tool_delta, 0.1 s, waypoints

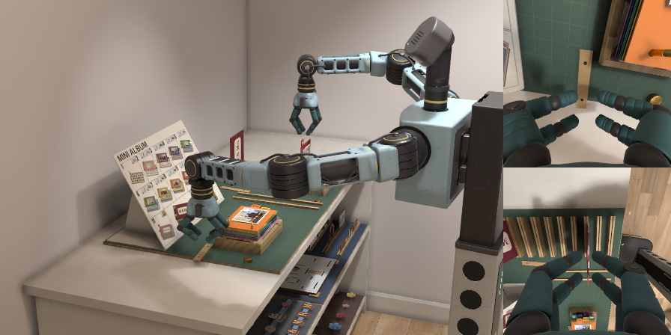R 182 630 2291, 0 100 0, 93 0 -36, 12, tips 19 -14 131, 19 14 131, -19 15 131, -19 -15 131. L -134 798 1748, 1 100 0, 98 0 -20, 21, tips 19 19 109, 19 -18 109, -19 -19 109, -19 19 109. Base. Camera 1669, 0 32 95, 100 0 0

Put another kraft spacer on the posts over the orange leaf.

R500500500500500501499i500500500m500499500r500500500 L503493513500500510501t500500500i500500499m500500500r500500500 B500500500
